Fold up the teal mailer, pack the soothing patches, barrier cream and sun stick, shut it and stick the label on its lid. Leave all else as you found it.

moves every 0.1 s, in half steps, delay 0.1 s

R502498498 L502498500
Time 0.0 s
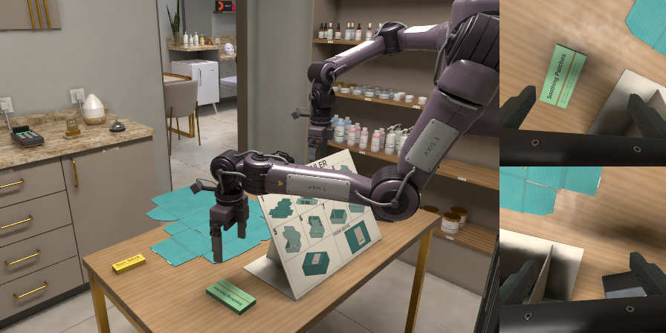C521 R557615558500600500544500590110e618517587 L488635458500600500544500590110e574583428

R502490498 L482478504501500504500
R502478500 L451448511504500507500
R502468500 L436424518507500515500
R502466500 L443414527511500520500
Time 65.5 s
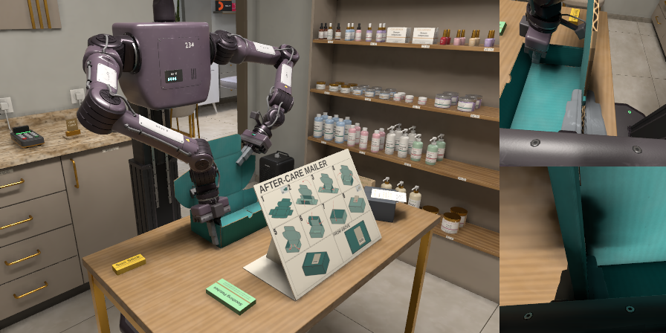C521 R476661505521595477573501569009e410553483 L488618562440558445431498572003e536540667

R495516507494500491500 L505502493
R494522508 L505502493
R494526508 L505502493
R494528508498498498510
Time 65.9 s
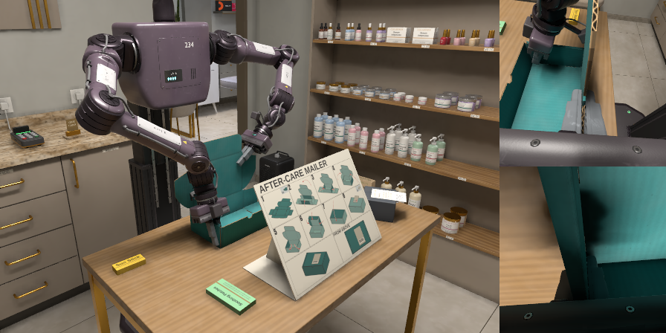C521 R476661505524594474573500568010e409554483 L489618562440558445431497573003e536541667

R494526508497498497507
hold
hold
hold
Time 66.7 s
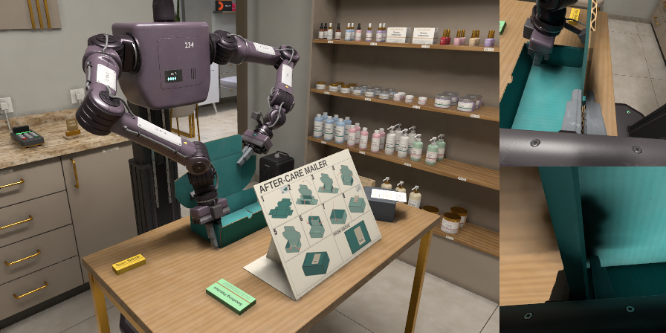C521 R476662505523595477573499569017e409554483 L489618562440558445431497573003e536541666

hold
L501502496
R495508503e507500503 L498502498
R495498503490500494483 L496502501
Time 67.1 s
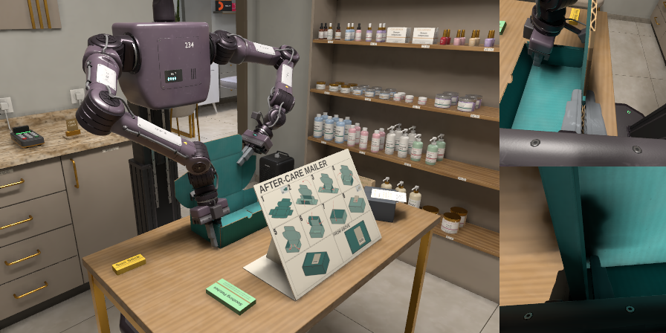C521 R476662505523595477573499569017e409554483 L489618562440558445431497573003e536541666

L496502501
L496502501
R497504503
hold
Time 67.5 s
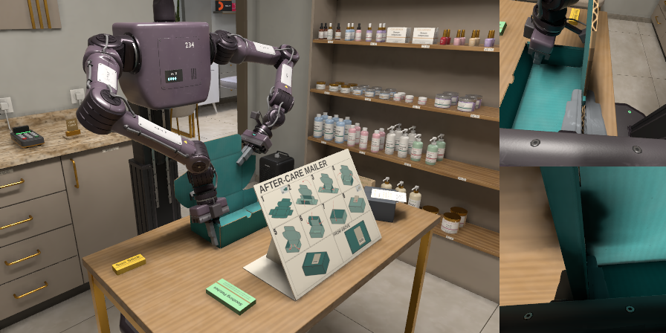C521 R476662505523594475573501569009e409553483 L489618562440558445431498572003e536540667

hold
hold
hold
hold
hold
L498502498500498498522
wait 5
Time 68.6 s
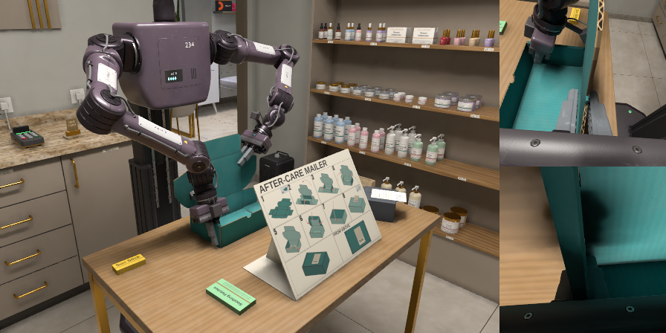C521 R476662506523594475573500569009e409553483 L489618562441558445431498572018e536540667

hold
hold
L511484514500500500511
L537456537
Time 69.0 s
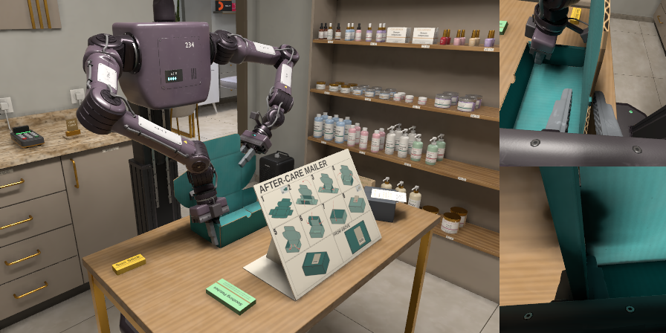C521 R476662506524594475572500569009e409553483 L489618563441558444431498572025e536540667

L555440555500502498515
L562440564
L552464558497510495512
L534502543495522487500
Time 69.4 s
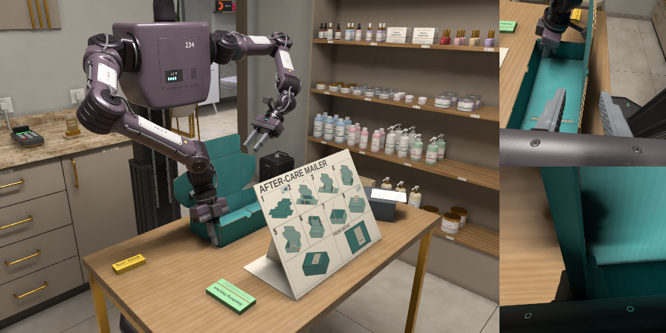C521 R476662506524594475572500569009e409553483 L501606575441559445431500573043e529528678

L522528532494528483503
L516536525494530481500
L512540526493532479503
L512540526493532479500
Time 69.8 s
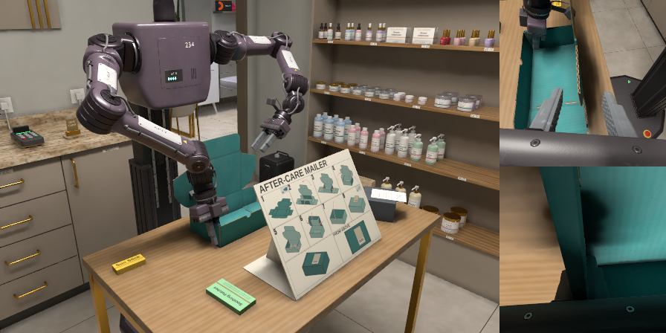C521 R476662506524594475572500569009e409553483 L507612582439565455449512585049e530528678

L512538526494530481504
L512538526494530481500
L512540526493530479503
L514540526495530479500
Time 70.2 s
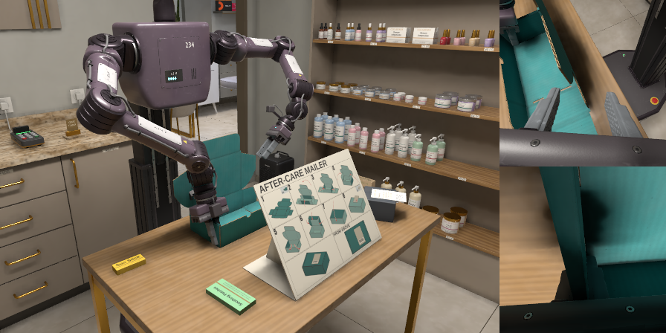C521 R476662506524594475572500569009e409553483 L510621587439571465473523594056e532532674

L514540526495530479503
L514538524493530479500
L509540521494532481500
L502544516495534485500
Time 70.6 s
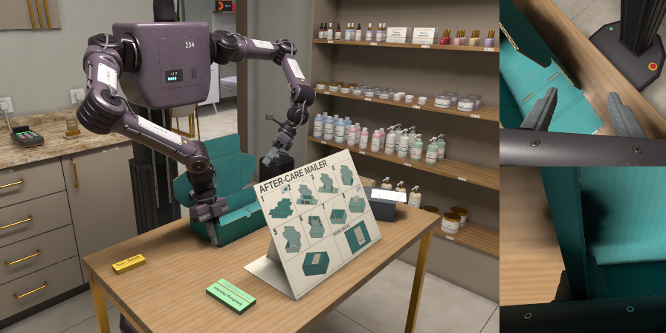C521 R476662506524594475572500569009e409553483 L514630593444579475500530595059e534535672

L494548510495534489505
L491550504495534489500e518526463
L491548504495534489500
L491548504495534489500
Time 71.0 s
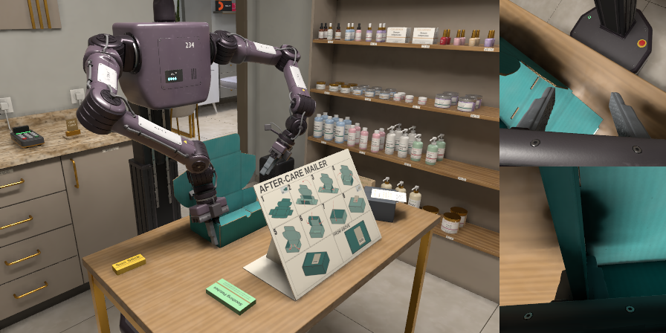C521 R476662506524594475572500569009e409553483 L513641595446583486528533590064e537540666

L487550505495534489504
L489548505495534489500
L482542492496530491500
L466534467496524493500
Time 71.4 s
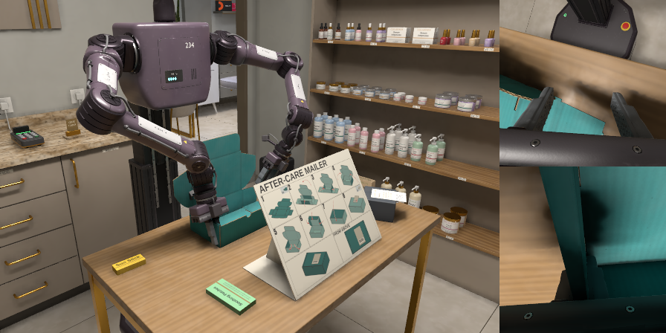C521 R476662506524594475572500569009e409553483 L511652596450587497553533578068e539546658

L473522455499516494500
L509508459499506496500
L534500460
L537500453
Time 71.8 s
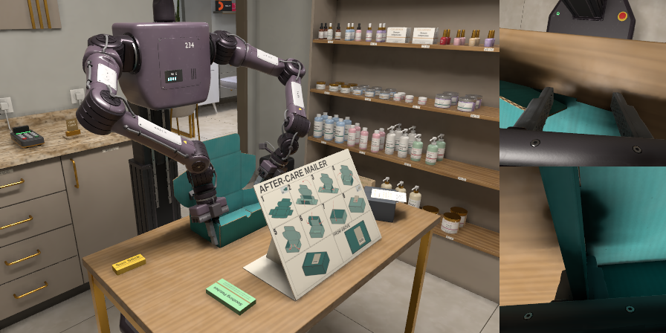C521 R476662506524594475573500569009e409553483 L510657587453588500561532572069e541552648

R500504500497500497500 L523500439
L505500431
L489500431
L472500439
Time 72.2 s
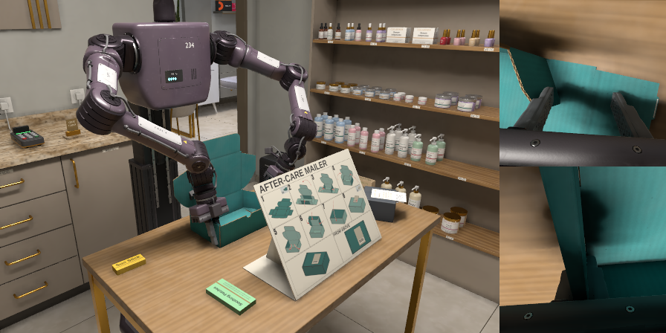C521 R476662506524594475573500569009e409553483 L513657573453588500561533572068e542556638

L458500452
L453500463
L450500477
L450500489
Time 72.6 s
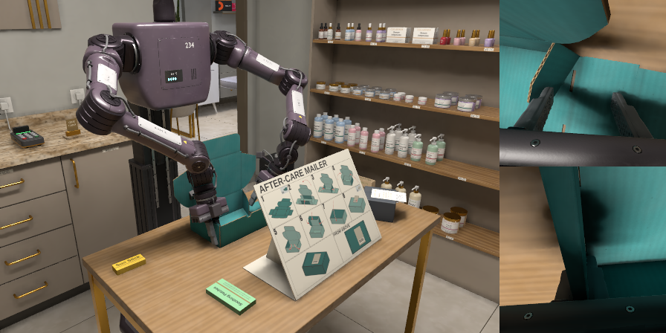C521 R476662506524594475573500569009e409554483 L505657563453588500561532572068e540559629

L452500498
L460500505
L469500507
L477500509
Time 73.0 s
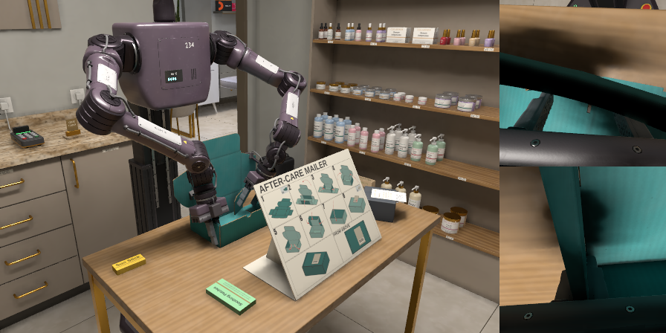C521 R476662506524594475573500569009e409553483 L495657563453588500561532572068e539562628

L485500507
R500504498
L497498503
hold
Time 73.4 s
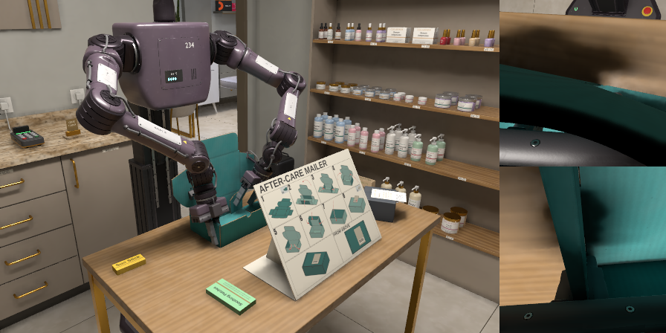C521 R476662506524594475572500569009e409553483 L493657564453588500561532572068e539562629

hold
hold
hold
L498500500
L496500499
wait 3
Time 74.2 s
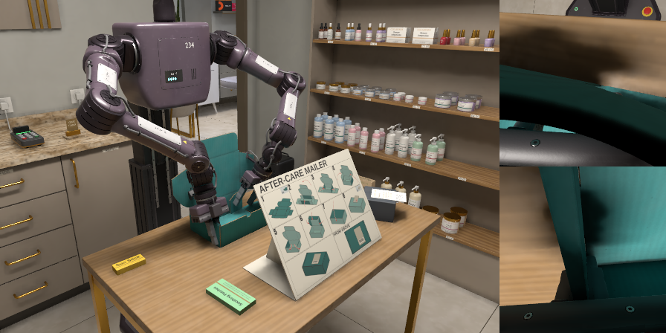C521 R476662506524594475572500569009e409553483 L493657564453588500561532572068e539562629

L544498502
L589496504500500500489e514474497
L605494513497500497500
L605494519493502489460
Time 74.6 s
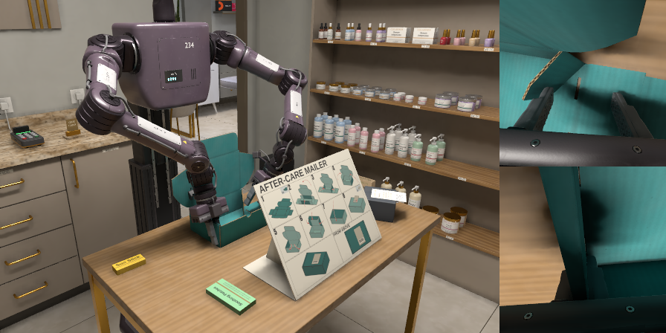C521 R476662506524594475572500569009e409553483 L505657565453589500561532572068e540560629

L607492501487502480462
L607492476484500475460
L600498451482500473466
L587506433482502473500
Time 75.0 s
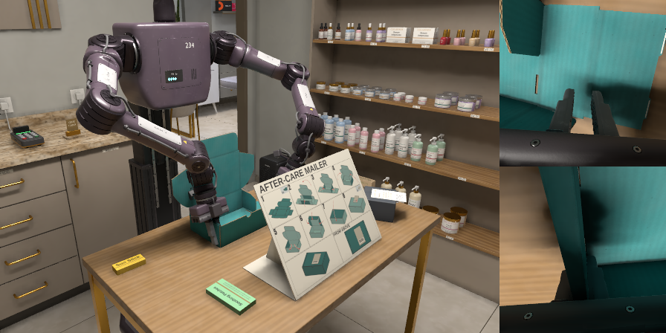C521 R476662506524594475572500569009e409553483 L529656563467594491566530569013e543554633

L567508415485500479500
L539506407491500486500
L484506420
L440506442497500497500
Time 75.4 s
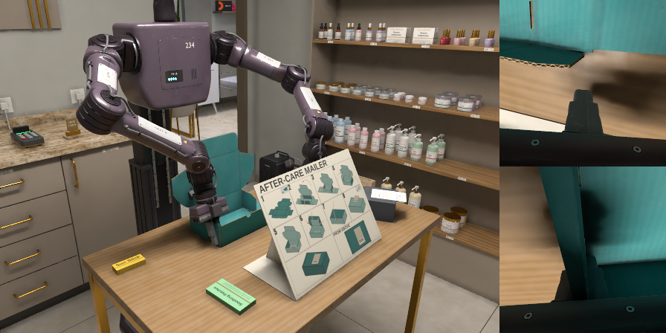C521 R476662506524594475572500569009e409553483 L541658544479596482571528565000e542555623

L447504493
L478500540
L487500558
L476500557497500503500
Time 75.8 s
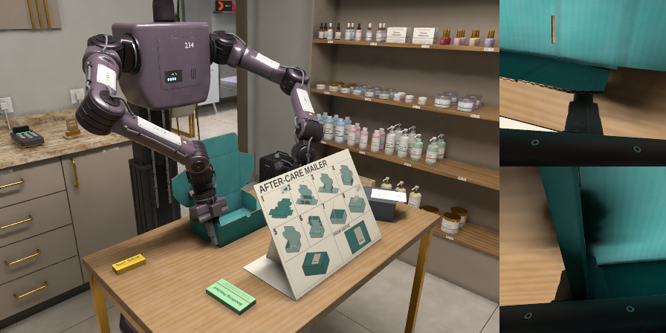C521 R476662506524594475573500569009e409553483 L532659547480596481571528565000e542557626

L462500548494500508500
L448500541492500510500e498494548
L438498526492500510500
L433498513492500510500
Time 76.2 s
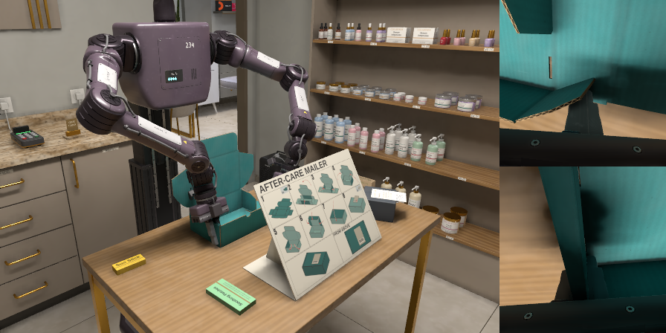C521 R476662506524594475572500570009e409553483 L524659555475594476569535564000e542556635

L431502495492500510500
L436504478490500510500
L445506463490502510500
L457508454492500510500
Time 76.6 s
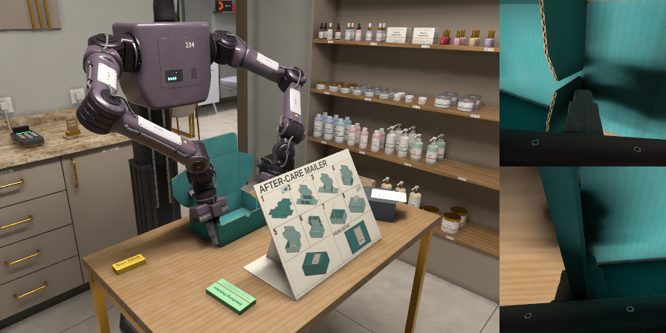C521 R476662506524594475572500570009e409553483 L511659553468590470566544561000e540558638

L470506447492500510500
L484504446492500508500
L494500454493500506500
L502500463495500505500
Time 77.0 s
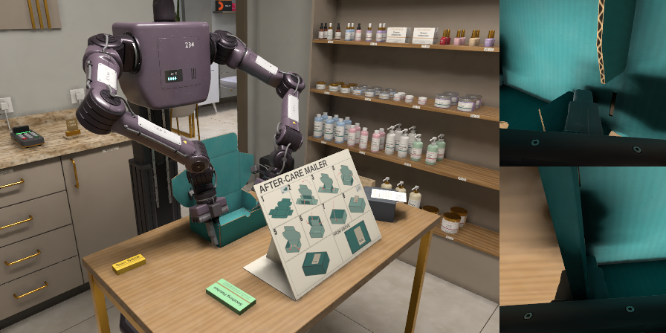C521 R476662506524594475572500569009e409553483 L505661541462585464562552558000e538564630

L506498472495500503500
L504498481497500503500
L504498489
L501498496
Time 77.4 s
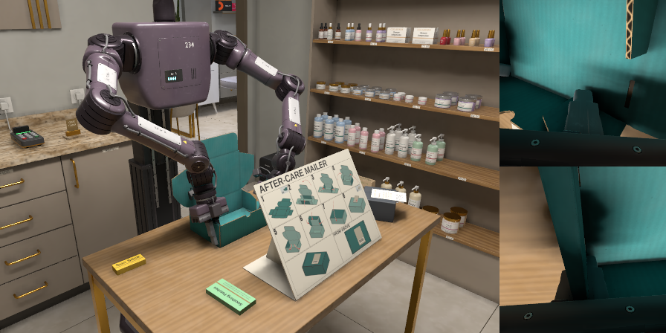C521 R476662506524594475573500569009e409553483 L506661536459583463561555557000e537565627

hold
hold
L504496546506500492500
L510492592513500485500
L530488606515500486500
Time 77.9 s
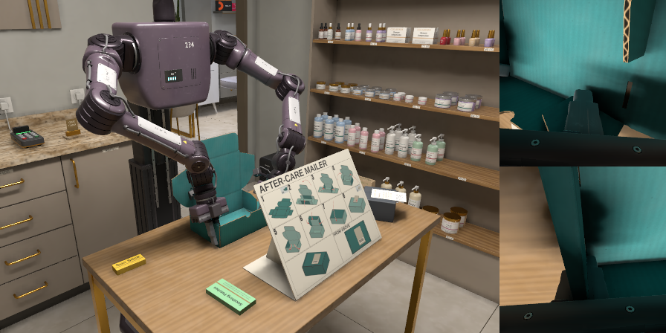C521 R476662506524594475573500568009e409553483 L507660540461585464562553558000e538564629

L549482600516500490500
L551478597518500498500
L541478599518502506500
R500502500499500494500 L537478602517502511500
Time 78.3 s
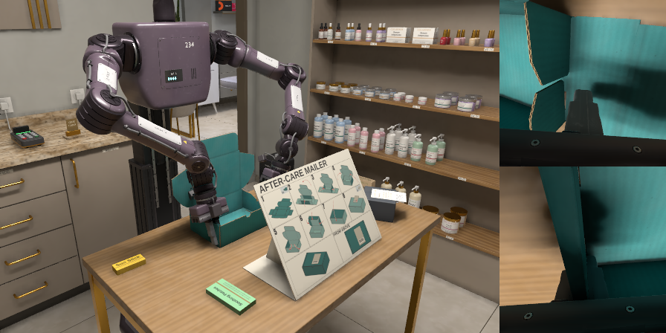C521 R476662506524594475573500569009e409553483 L517656565467591477566540564000e541553647

R500498500500500492500 L541478601517500511500
R500498498502500491500 L553484591512500506500
R500498498504500491500 L563498578
R500500498504500491500 L547534553502500502500e502500498
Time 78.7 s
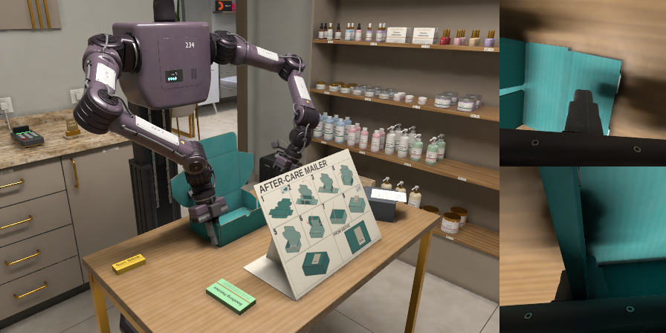C521 R476661506526594476573497569009e407553482 L527653584462591485564537567000e540547655

R500500498503500493500 L525564527e504518474
L502548500e502526473
R500500498499500496500 L484516485e501512485
L478500482
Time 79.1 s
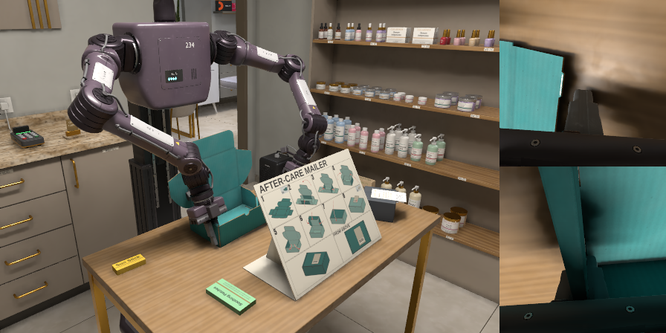C521 R476661506529593479572493569009e405552481 L534662591461591486563537568000e540549653

L483494487
L486484491497500507500
L486472491493498516500
R500500502496500501500 L484458485492496520500
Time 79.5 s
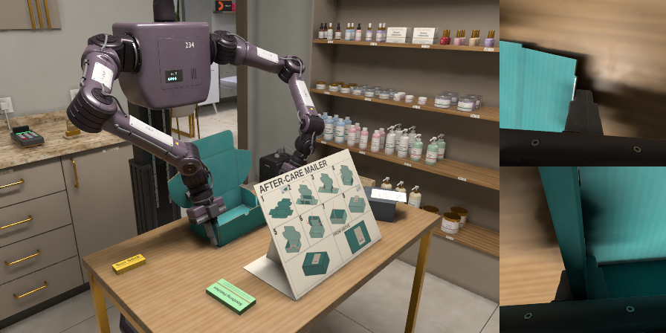C521 R475661506529593479572493569009e405552481 L530661588460590486563539568000e540549652

R502502502493500504500 L480446482492496520500
R503504503493500504500 L472440478492496520500
R503504503492500502500 L470442474491494523522
R501504504494500499500 L470450476491492525500
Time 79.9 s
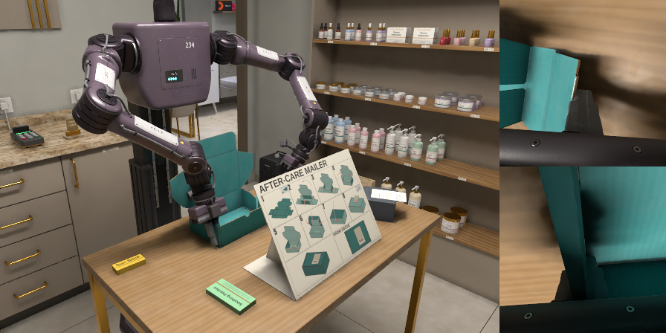C521 R476662506525594476573499569009e409553482 L526649584445581478552553567000e540546655

R500504502 L471460480493494522540
L467470481493494522540
L463478480492494520540
L459486474497496513540
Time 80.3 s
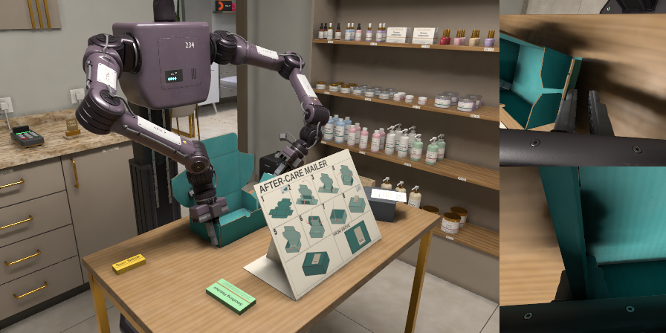C521 R476662506524594475573500569009e409553483 L520642580435571472540563566020e540547655

L457492471499498504540
L455496465500500500530
L457498465
L472500478
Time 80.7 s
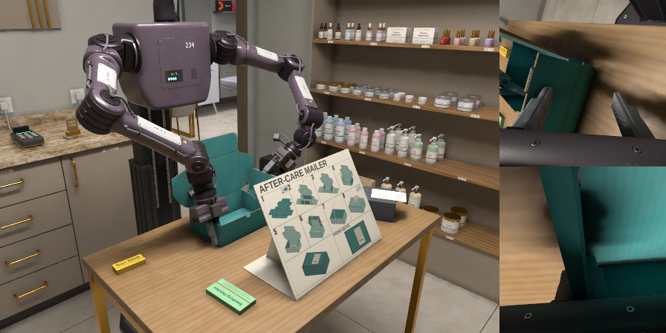C521 R476662506524594475572500569009e409553483 L511640574431566470535567566078e540549654

L488500494
hold
hold
L477490487500498500500
